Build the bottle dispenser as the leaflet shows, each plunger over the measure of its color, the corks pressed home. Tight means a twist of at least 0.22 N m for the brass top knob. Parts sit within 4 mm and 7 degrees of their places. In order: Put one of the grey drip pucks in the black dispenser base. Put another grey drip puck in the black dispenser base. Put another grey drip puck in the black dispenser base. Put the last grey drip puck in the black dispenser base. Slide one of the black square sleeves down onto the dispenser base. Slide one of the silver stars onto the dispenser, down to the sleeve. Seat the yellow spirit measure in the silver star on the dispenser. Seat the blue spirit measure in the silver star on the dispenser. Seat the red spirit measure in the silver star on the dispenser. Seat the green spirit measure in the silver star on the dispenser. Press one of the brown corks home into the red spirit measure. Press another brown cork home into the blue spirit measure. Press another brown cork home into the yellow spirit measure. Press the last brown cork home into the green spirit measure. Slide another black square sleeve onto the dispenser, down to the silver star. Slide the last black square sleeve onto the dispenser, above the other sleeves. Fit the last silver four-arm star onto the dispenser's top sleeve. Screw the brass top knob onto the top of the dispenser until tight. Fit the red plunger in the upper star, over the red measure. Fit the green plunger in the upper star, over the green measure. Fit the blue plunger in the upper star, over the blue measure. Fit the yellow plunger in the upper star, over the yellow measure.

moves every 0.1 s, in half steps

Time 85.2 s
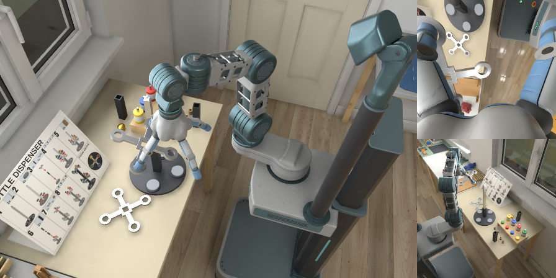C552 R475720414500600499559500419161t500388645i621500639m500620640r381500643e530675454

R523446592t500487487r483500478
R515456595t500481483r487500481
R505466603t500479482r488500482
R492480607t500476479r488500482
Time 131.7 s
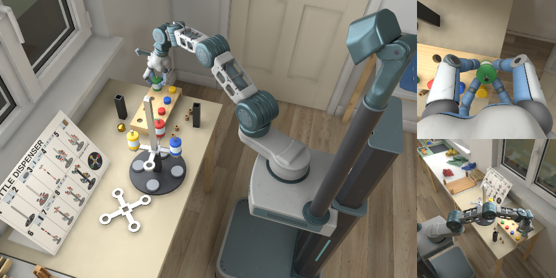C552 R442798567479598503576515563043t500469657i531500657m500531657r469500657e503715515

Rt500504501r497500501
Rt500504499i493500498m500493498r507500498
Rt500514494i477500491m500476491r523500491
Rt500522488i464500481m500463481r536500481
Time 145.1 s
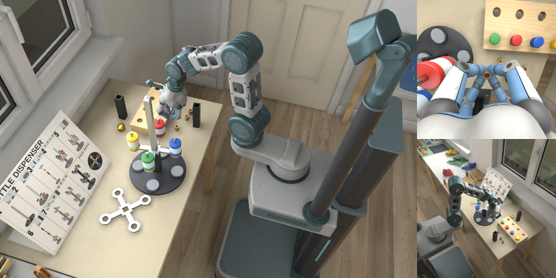C552 R462779500483598505583512555011t500486657i515500656m500516657r485500657e524676464

R487404463497492495500
R476418441498494496500
R469438428500496497500
R469460428500498497500
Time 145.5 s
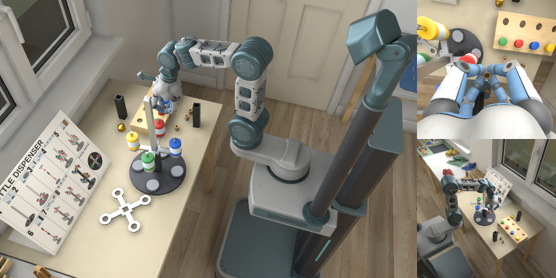C552 R459763492484599504580511558011t500486657i515500656m500516657r485500657e530675456

R473478441
R480492458
R488498474
hold
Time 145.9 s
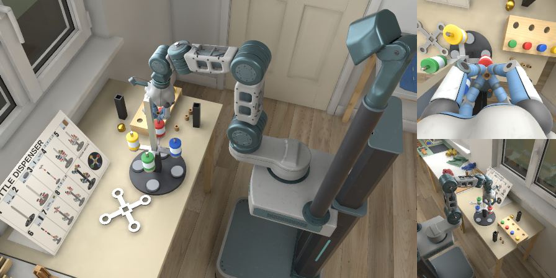C552 R454759480485599504580510559011t500486657i515500656m500516657r485500657e528675452

hold
hold
R499502502498500496500
R497504500496500492500
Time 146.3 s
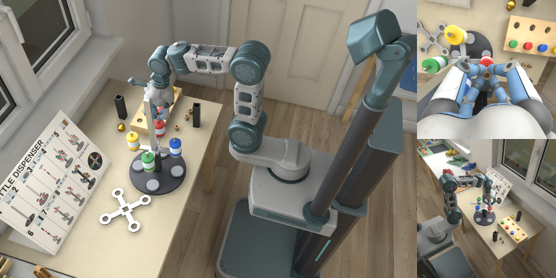C552 R454759480486599503580509559011t500486657i515500656m500516657r485500657e528675453

R497508500496500492500
R497512500497500495500
R500514500
R500516500
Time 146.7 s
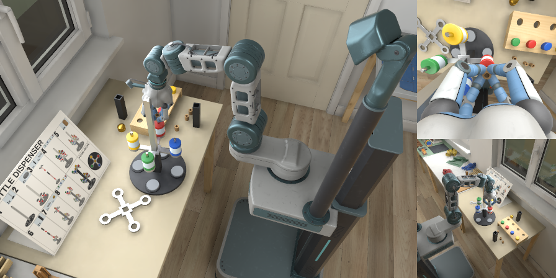C552 R453762479491600501581507559011t500486657i515500656m500516657r485500657e524675454

hold
R500504500
hold
hold
hold
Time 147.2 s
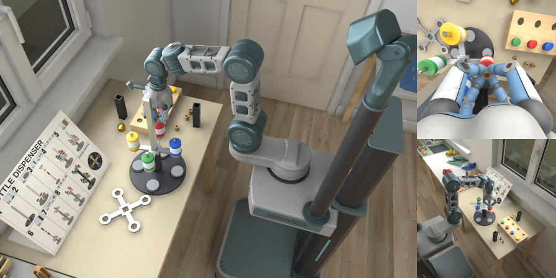C552 R454763479491600501581507559011t500486657i515500656m500516657r485500657e524676454

R500510500
R500520500
R500526500i466501475m499462471r535501473
R500526500
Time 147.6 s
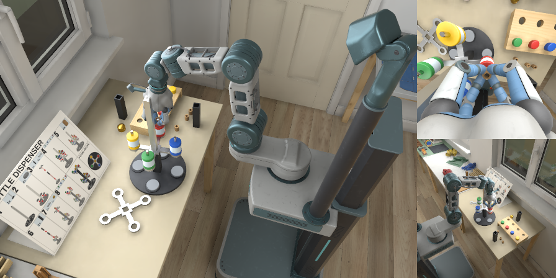C552 R453766480491600501581507558011t500486657i515500656m500516657r485500657e522676455

R501526498
R501526498
R501524496
Rt500525484i465500474m500463472r535500474
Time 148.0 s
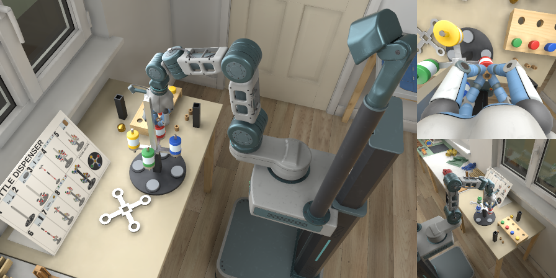C552 R454769481490599501581508558011t500486657i516500656m500516657r485500656e522676455

R499520492
R499520492500498497500
hold
hold
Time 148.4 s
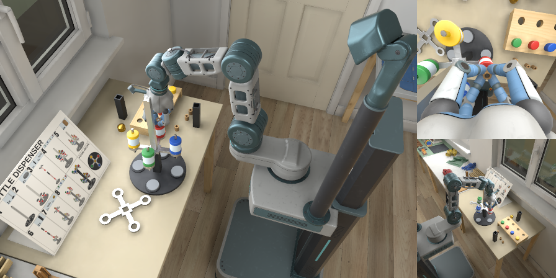C552 R454769481490599502581507558011t500486656i516500656m500516657r485500656e522676455

R499510492
R499500492
R499494494
R501488498t500519489i473500482m500470481r527500482
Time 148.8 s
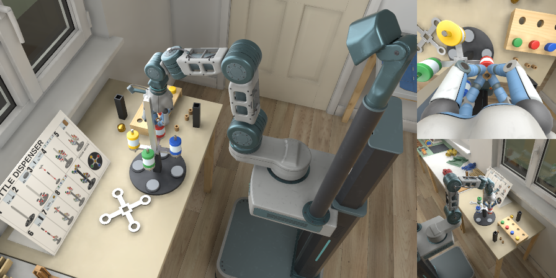C552 R454767480491600501581507559011t500486657i515500656m500516657r485500656e522676455

R500490500t500507497i490500495m500489495r510500495
Rt500499500i501500500m500501500r499500500
Rt500497500i503500500m500503500r497500500
Rt500495499i505500499m500505499r496500499
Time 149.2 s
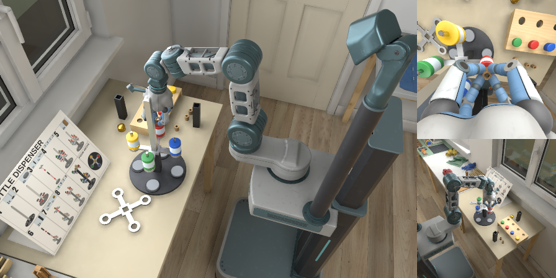C552 R454766480491600501581507559016t500484657i518500657m500519658r483500657e522676455

Rt500489500i511500500m500509499r490500500
Rt500489500r490500500
Rt500493501i506500501m500505500r494500501
Ri501500501
Rt500501500
Rt500501500
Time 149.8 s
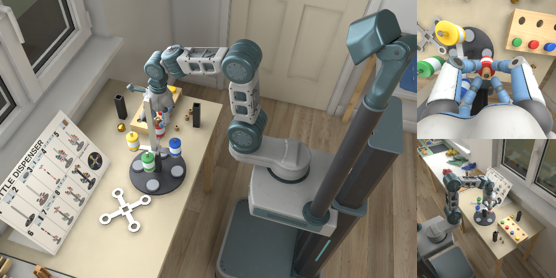C552 R454766480491600501581507559034t500474657i526500658m500527657r474500657e522676455

hold
hold
R500486500
R500470503
R504464517
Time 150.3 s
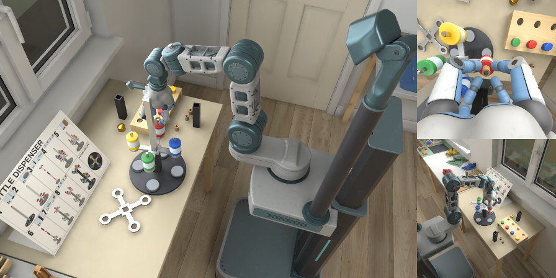C552 R454763480491600501581507559034t500474657i526500658m500527657r474500657e523676454

R509472536
R513492560501500498500
R514516574506500499500
R515546572508500499500
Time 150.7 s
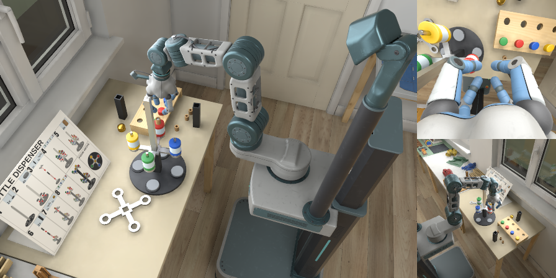C552 R456762493491600504581505559034t500474657i526500658m500527657r474500657e524676458

R515570564513500497500
R515586551515500497500
R517594542515500497500
R521596538515500497500
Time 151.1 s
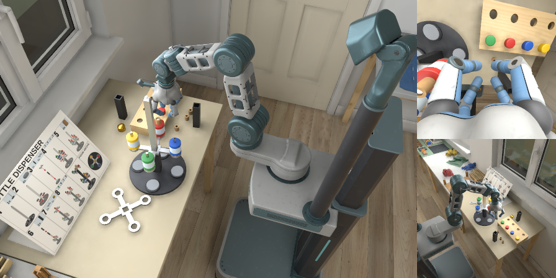C552 R459778503493599511581499559034t500474657i526500658m500527657r474500657e517678464

R522596533515500497500
R521596531511500499500
R522594526508500499500
R522584523
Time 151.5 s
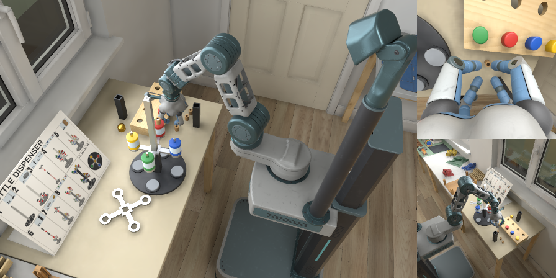C552 R465801511496598519581492559034t500474657i526500658m500527657r474500657e508682471

R519570518
R513550513
R508534509
R503518503
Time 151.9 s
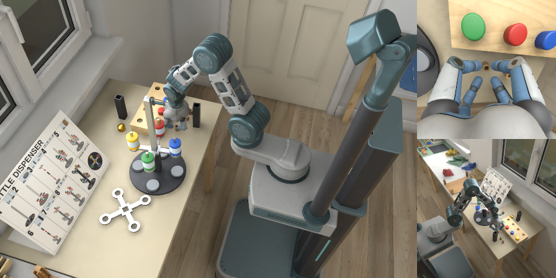C552 R467811514495598520581492559034t500474657i526500658m500527657r474500657e502687476

hold
R501500498
hold
hold
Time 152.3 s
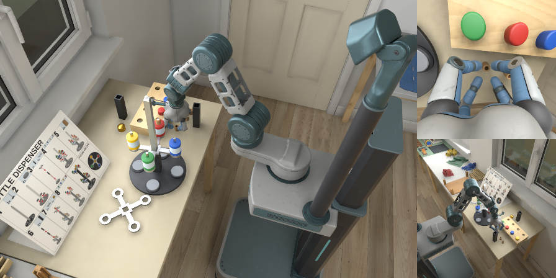C552 R467811514495598520581492559034t500474657i526500658m500527657r474500657e502687477

R499516502
R499530504t500506500i494500500m500495500r506500500
R498536506502500501500t500512500i488500500m500489500r512500500
R499534504t500512500i488500500m500489500r512500500
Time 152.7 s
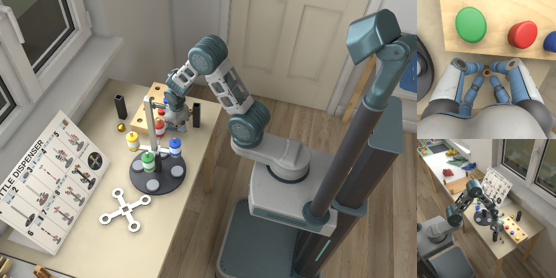C552 R467816514495598520581492559026t500479658i522500658m500523657r478500658e499690479

R500520503t500505500i494500500m500490500r505500500
Ri499500500m500498500
Rt500509495i484500492m500487493r515500492
Rt500519489i471500482m500474483r528500483
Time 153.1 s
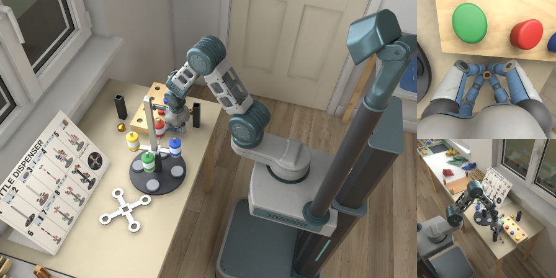C552 R467819515495598521581492559014t500485657i516500658m500517657r484500657e498692480

R500502500t500524485i464500474m500467476r535500475
Rt500524485i464500473m500466475r536500474
Ri464500472m500465474r536500473
Rt500524485
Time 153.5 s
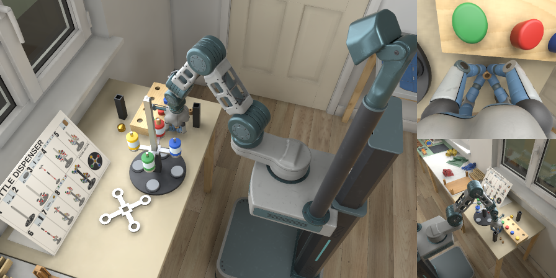C552 R467819515495598521581492559012t500486656i515500657m500516657r485500657e498692480

hold
R503492497i464500473
R505476491
R511452480500498500500
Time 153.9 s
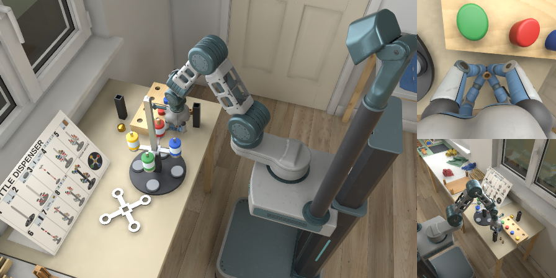C552 R467815513495598521581492559012t500486656i515500657m500516657r485500657e499690479

R519426471498492499500
R525410464498486499500
R526404459497480497500e590450447
R526404456497474497500
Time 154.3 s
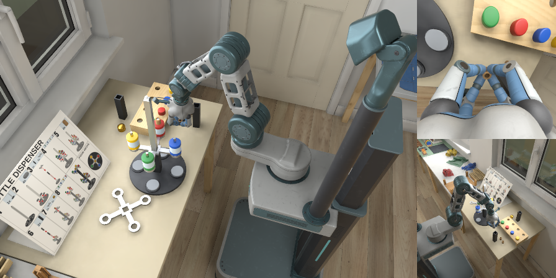C552 R472799506493598519575492566011t500486656i515500657m500516657r485500657e514679468

R526404456495472496500
R525404454495468496500
R524404452495466496500
R524408449495466496500
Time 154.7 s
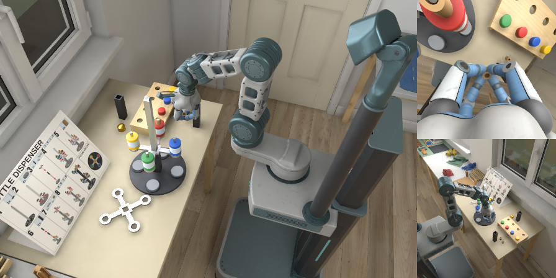C552 R478776495490598515555493583011t500486656i515500657m500516657r485500657e536675456

R523410441495468496500
R516418430497470497500
R509430420497470497500
R494450410497474497500
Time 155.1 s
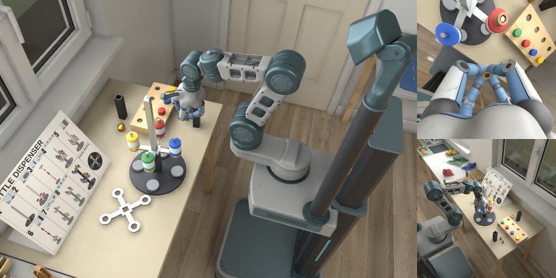C552 R481759480488599511535494593011t500486656i515500657m500516657r485500657e552678447

R477474403497482497500
R464492405498490499500e485496496
R460502417
R466508438
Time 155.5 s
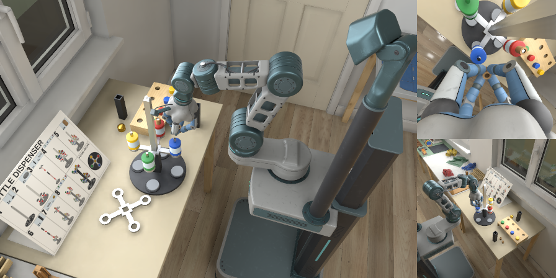C552 R473758461488599510529494596011t500486656i515500657m500516657r485500657e552678445

R475510458
R485508477
R494504492
hold
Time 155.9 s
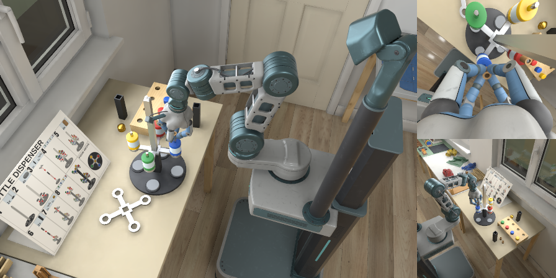C552 R471759457488599510529494596011t500486656i515500657m500516657r485500657e548677444

hold
hold
R500504500500500497500
R500510500499500494500
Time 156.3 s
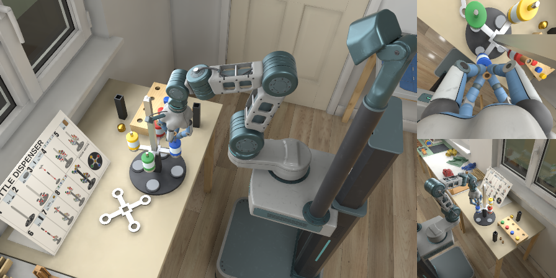C552 R470760457489599509529494596011t500486656i515500657m500516657r485500657e547677444

R499516502499500494500
R502518501
R502512501
hold
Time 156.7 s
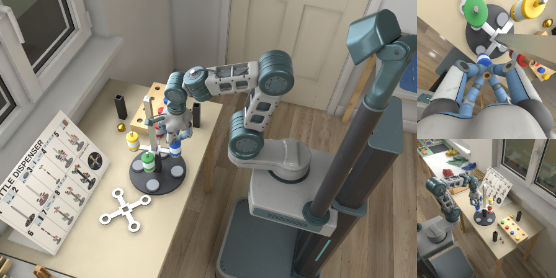C552 R471763457491599509529494596011t500486656i515500657m500516657r485500657e545676444

hold
R500510500
R500520500
R500526500
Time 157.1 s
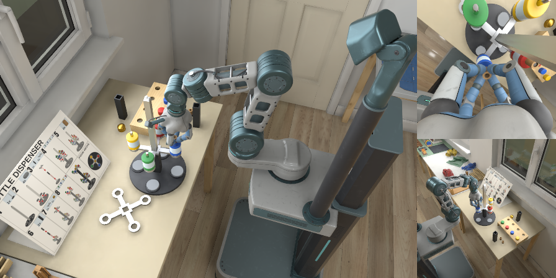C552 R470765457491599509529494596011t500486656i515500657m500516657r485500657e544676444

R500526500
R500524500t500523486i464499473m499465473r536499473
R500524500
R497522500
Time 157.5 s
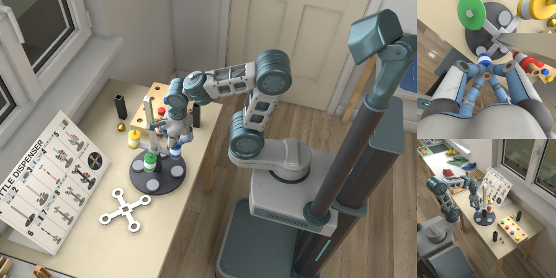C552 R471769457490599509529494595011t500486656i515500657m500516656r484500657e543676444

Rt500524484m500465474
R494514501
hold
hold
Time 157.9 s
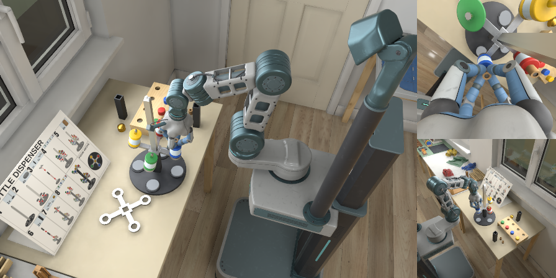C552 R471769457490599509529494595011t500486656i515500657m500516656r484500657e542676444

R494504501
R494496501
R496490502
R497488500t500518489i472500481m500473482r529500481
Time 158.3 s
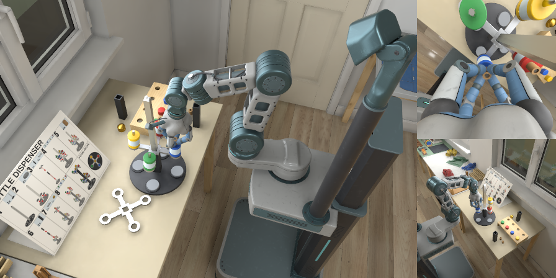C552 R471768457491599509529494596011t500486656i515500657m500516656r485500657e543676444

R499490502t500506497i490500495m500490495r510500495
Rt500499500i501500500m500501500r499500500
Rt500497500i503500500m500503500r497500500
Rt500495500i504500500m500505500r495500500
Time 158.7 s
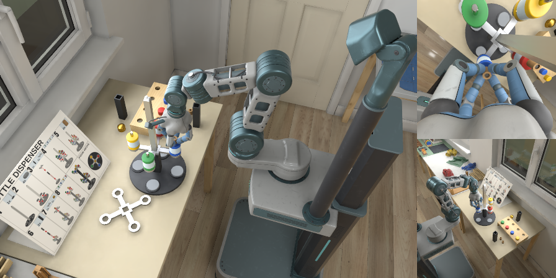C552 R470766457491599509529494596017t500483656i518500657m500519657r482500657e543676444

Rt500490500i510500500m500509500r490500500
R500500500t500490501i510500500
Rt500494501i507500500m500505501r494500500
Ri502500500r498500500
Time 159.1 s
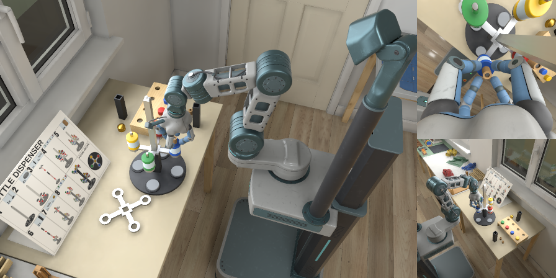C552 R470766457491599509529494596034t500473657i527500657m500527658r473500657e543676444

hold
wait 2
R500484500
R502470501
R511466512500496500500
